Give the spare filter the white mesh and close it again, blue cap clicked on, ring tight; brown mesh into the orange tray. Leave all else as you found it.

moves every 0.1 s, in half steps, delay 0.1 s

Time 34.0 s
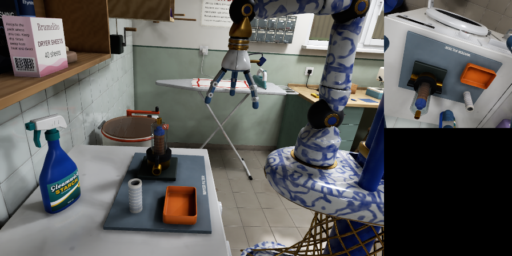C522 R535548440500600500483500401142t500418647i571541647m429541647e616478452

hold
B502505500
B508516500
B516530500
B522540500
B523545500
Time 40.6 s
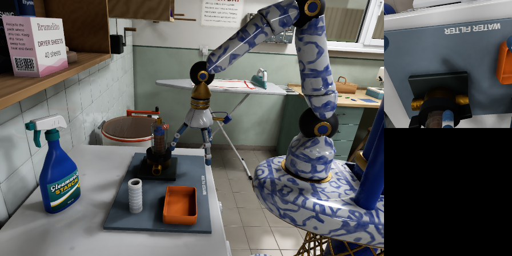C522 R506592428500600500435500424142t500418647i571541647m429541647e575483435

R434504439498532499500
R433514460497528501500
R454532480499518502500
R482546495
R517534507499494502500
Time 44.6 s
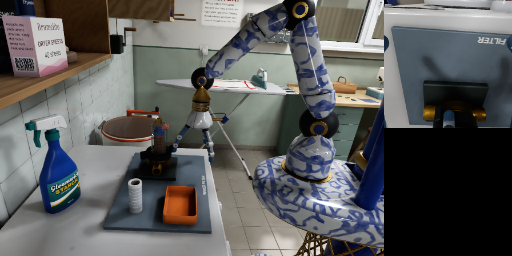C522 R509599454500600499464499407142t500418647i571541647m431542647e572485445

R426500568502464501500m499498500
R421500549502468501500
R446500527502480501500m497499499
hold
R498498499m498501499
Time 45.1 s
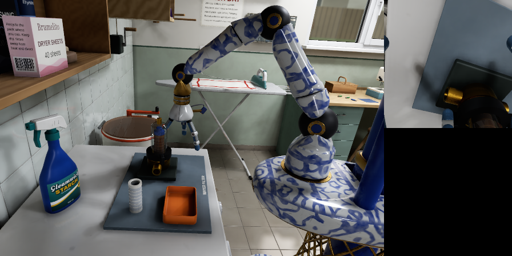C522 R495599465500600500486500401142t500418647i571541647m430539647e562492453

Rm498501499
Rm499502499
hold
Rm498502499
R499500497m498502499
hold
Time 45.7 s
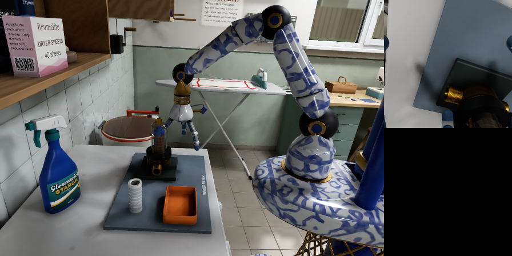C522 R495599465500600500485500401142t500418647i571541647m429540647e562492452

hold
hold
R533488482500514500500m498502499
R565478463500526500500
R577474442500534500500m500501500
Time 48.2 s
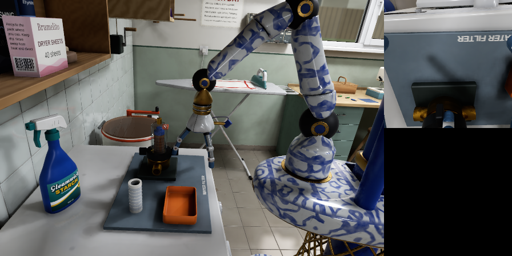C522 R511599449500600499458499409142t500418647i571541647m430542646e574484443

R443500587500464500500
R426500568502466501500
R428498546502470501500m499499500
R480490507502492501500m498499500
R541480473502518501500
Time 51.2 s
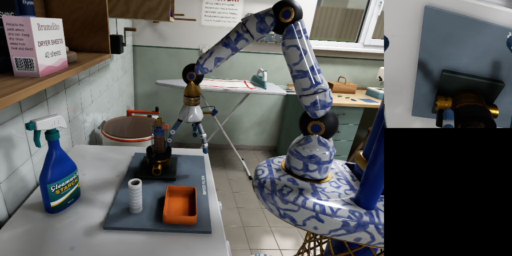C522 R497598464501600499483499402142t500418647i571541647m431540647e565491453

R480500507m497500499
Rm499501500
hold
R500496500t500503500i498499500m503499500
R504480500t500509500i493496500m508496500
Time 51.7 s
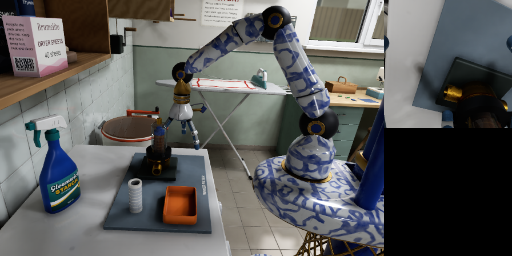C522 R495598465500600500486500401142t500419647i570541647m430540647e563492454

R510460499t500512500i490494500m510495500
R509436496500506500500t500510500i491495500m510495500
R502418492500512500500t500507500i491495500m509495500
R492406486500516500500t500506500i491495500m509495500
R483404481500518500500t500505500i491495500m509495500
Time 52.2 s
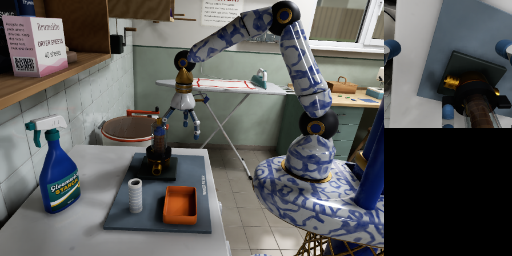C522 R495581463500600500478500402113t500434647i556532647m445532647e570487449

R475410474498518499500t500506500i491495500m509495500
R470424467498516499500t500507500i491495500m509495500
R460446457501516498500t500508500i497498500m503498500
R450464446501516498500t500508500i496498500m503498500
R443484438498518499500t500504500i500500499m500500499
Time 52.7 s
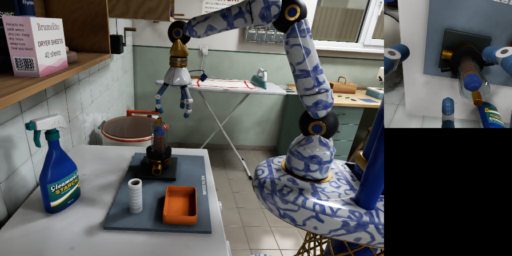C522 R488564455500600501465500406092t500444647i546527647m455526647e567488446

R445496439497518501500t500504500i488493499m512493499
R456500452500516500500t500498500i499499500m501499500
R470500467500514500500t500503499i500500501
R484500484499510502500i503502500
Rt500503500
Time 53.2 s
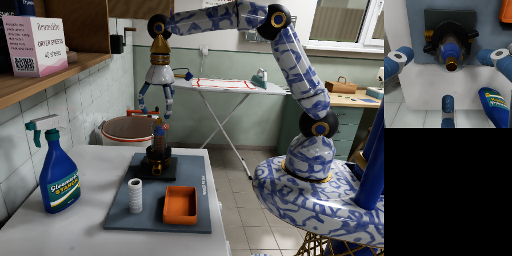C522 R477563443501600500452500412084t500448647i542525647m458524647e558492443

R500500500
hold
R500502500t500503500i498498500m503499500
R503518499t500505500i496497500m504498500
R505536499t500505500m504498500
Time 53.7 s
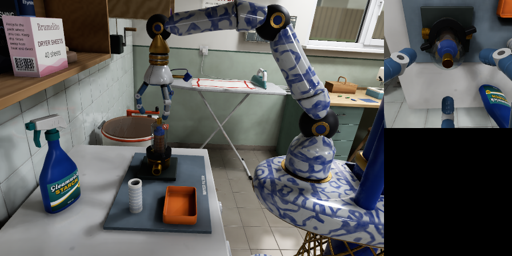C522 R477563442500600500451499413081t500451647i542524647m458524647e559492443

R504556500t500505500i496498500m504497500
R502570501t500505500i496498500m504497500
R502574501t500505500i496498500m504497500
R503564499t500505500i496498500m505498500
R503548499t500505500i496498500m505498500
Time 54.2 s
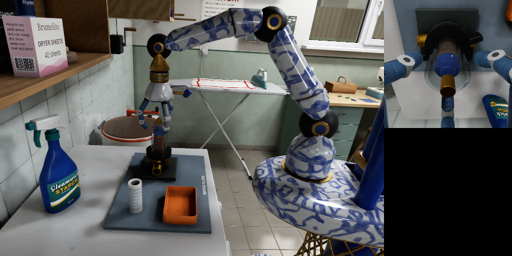C522 R478581442500600500451500413066t500460647i536521647m464520647e556494444

R500530500t500505500i496498500m505498500
R500514500t500505500i496497500m505497500
R500504500t500505500i496497500m505497500
Rt500501500i496497500m505497500
Ri495498500m500499500
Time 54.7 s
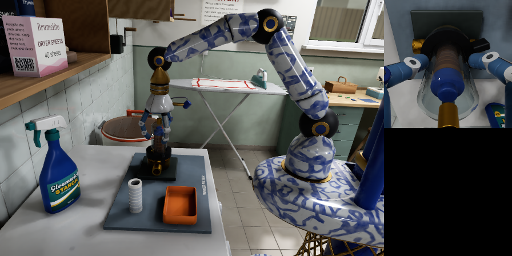C522 R478585442500600500451500413054t500466647i531517647m470518647e555495445

Rt500502499i498500499m502498499
Rt500513497i488493496m514492495
Rt500522492i477487489m526485488
Rt500527489i470482484m533481483
Rm531481483
R500494500
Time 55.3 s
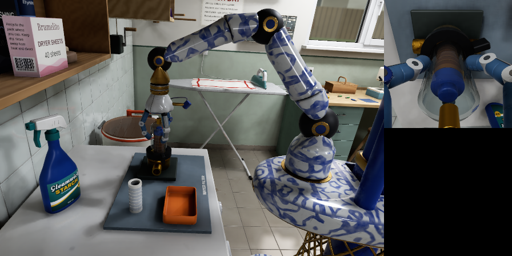C522 R477585442500600500451500413049t500468646i528516646m472517646e555495445

R500488500
R500484500m530480483
R500482500
R500474500
R500460500
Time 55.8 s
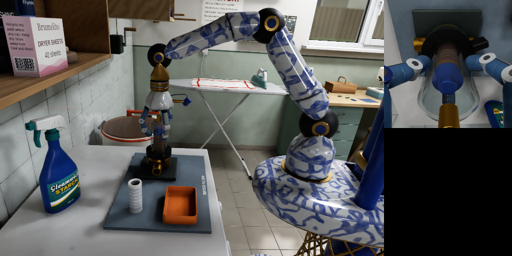C522 R477581442500600500451500413049t500468646i528516646m472517646e556494444

R500440500
R500420500
R500408500
R500406500
R500424500
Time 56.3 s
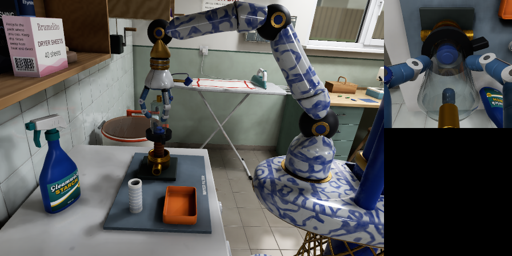C522 R477561442499600500451499413049t500468646i528516646m472517646e559492443

R500446500
R500472500
R500490500
hold
hold
hold
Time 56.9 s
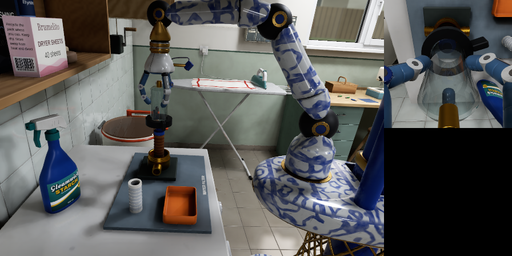C522 R477554442500600500451500413049t500468646i528516646m472517646e560491443

R522494510
R544492523
R571492536
R585500544501500498500
R591516547
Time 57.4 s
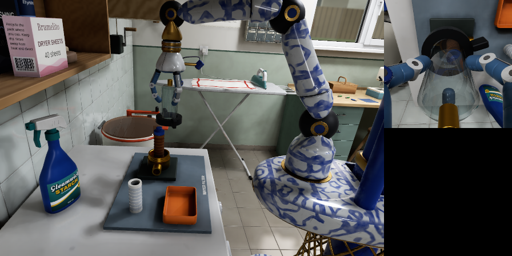C522 R490554449499600500451499413049t500468646i528516646m472517646e572485442

R585534544
R570558535i470484485m530479483
R548578525
R527596513
R512604507
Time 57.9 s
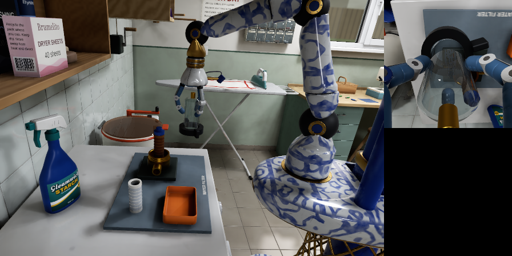C522 R506574457500600500452500412049t500468646i527517646m471517646e582482442

R505608503
R502606501i472482485
R501590498
R499568497
R498542499
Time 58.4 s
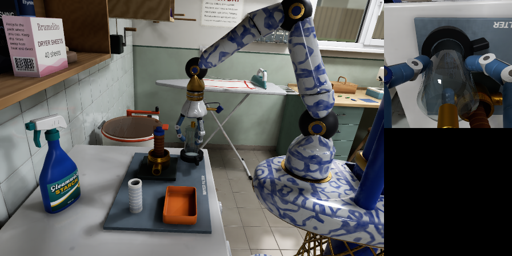C522 R506596457501600500452500412049t500468646i528516646m471517646e572486446

R500524500
R500510500
R500506500
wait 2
R500504500t500513496i485491495m516489494
R500500500t500499500i499500500m501500500
Ri501500500m499500500
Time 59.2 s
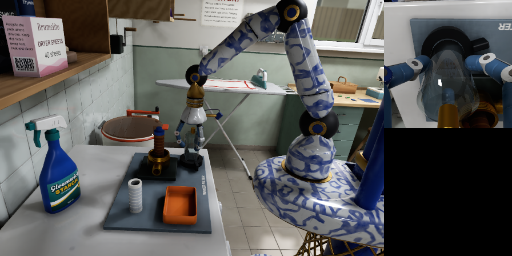C522 R506598457500600500452500412053t500466647i530517646m470518647e571486447

Rt500499500i501501500m499501500
Rt500499500i501501500m499501500
Rt500498500i502501500m498501500
Rt500494500i505503500m495503500
Rm496502500
R500484500
R500464500t500499500
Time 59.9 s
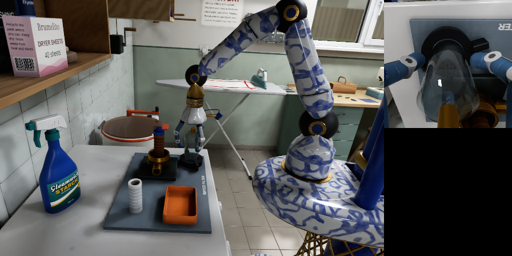C522 R506596457500600500452500412065t500459647i535520646m465520647e571486446

R500438500
R500418500
R495410497
R489414496500500500500
R473434487
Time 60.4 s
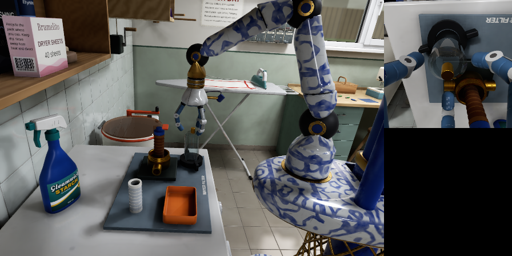C522 R505576457500600500451500413065t500459647i535520646m465520647e579482443

R456454477
R436474468
R419488461
R413496455
R415498456
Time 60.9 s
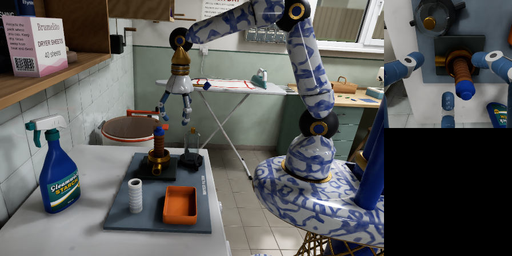C522 R488571448501600500451500413065t500459647i535520646m465520647e567487443

R432498466
R452500475
R474500485
hold
hold
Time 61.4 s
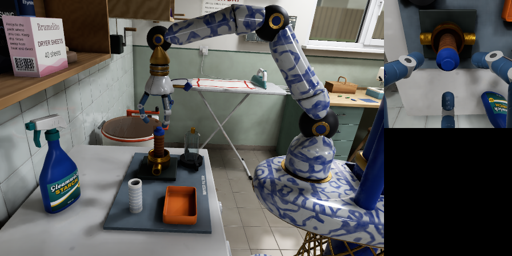C522 R477571442500600500451500413065t500459647i535520646m465520647e558493443

hold
hold
hold
R500508500t500504500i497498500m503498500
R500518500t500505500i496498500m504497500
R500528500t500505500m504497500
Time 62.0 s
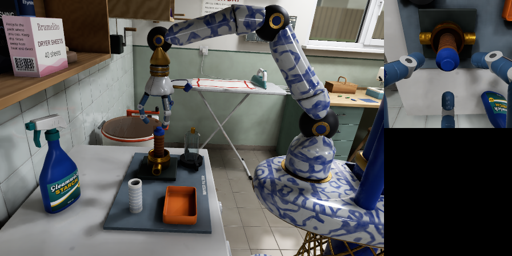C522 R477572442500600500451500413060t500462647i533519646m467519647e558493443

R500532500t500505500i496498500m505497500
R500530500t500505500i496498500m505498500
R500526500t500505500i496498500m505498500
R500520500t500505500i496498500m505498500
R500512500t500505500i497498500m504497500
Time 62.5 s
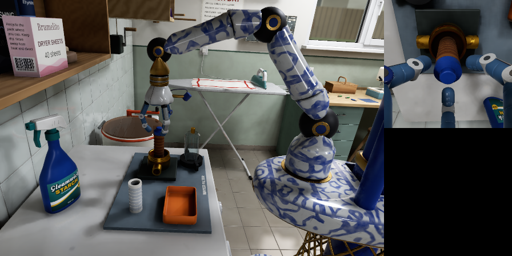C522 R477580442500600500451500413044t500471647i527516646m475515647e556494444

R500506500t500505500i497498500m504497500
Rt500505500i497498500m504497500
Rt500505500i497498500m504497500
Rt500499500i497498500m505497500
Rt500499500i497498501m505497500
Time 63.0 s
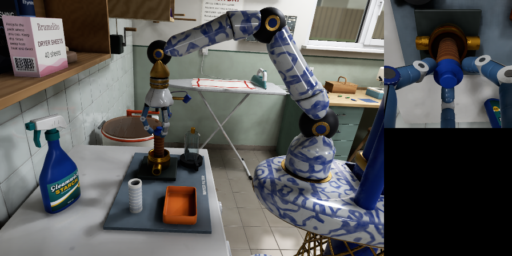C522 R477580442500600500451500413034t500474647i523513646m479512647e556494444

Ri497498501m500500499
Ri496498500
Rt500507498i492496497m510495496
Rt500517493i482489490m522488489
Rt500520490i477487486m527485485
Rt500522489i474485483m528484482
R502498501i475485484m527484483
hold
R502498501
Rt500524488i472482481m530482480
Rt500526486i469481477m533481476
Rt500529484i466479474m536479473
R502496501
R502492501
R502490501
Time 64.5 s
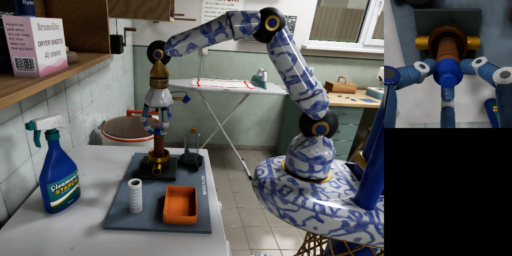C522 R477581442500600500451500413029t500477646i520512646m482510646e556494444

R502488501
R502490501t500526486i468480477m533482476
R502492501t500527485i467479476m534481475
R500490500t500522489i473483482m529485482
R500488500t500521490i475484484m526486484
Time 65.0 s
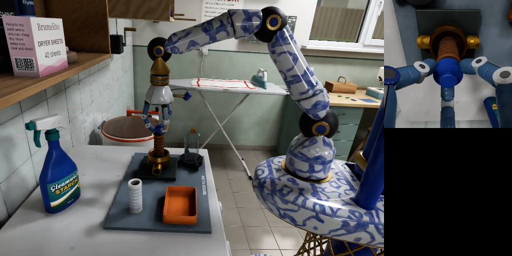C522 R477578443500600500451500413029t500477646i520512646m482510646e557494444

R500484500
R500482500
R500484500
R500488500
hold
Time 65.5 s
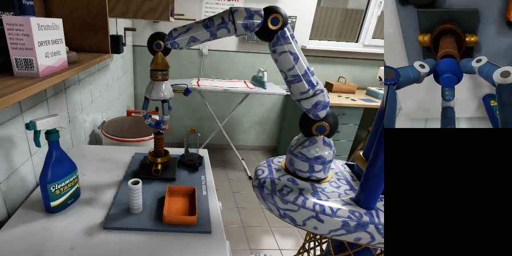C522 R477574443500600500451500413029t500477646i520512646m482510646e557493443

hold
hold
R520496489
R543494474
R568496458
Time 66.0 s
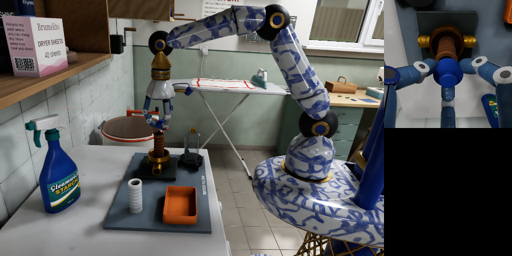C522 R483573439499600500451500413029t500477646i520512646m482510646e561490442

R584502449t500522489i472483482m527484482
R594512445t500525487i469481478m531482479
R592524444t500528485i467479475m533480475
R578546452t500529484i465479473m535480473
R559566465
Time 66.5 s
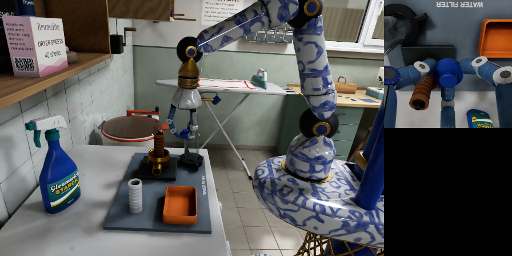C522 R503579427499600500451500413029t500477646i520512646m482509646e578482436

R538588478499500497500m535481474
R520602489
R507608495
R503606499
R502590501
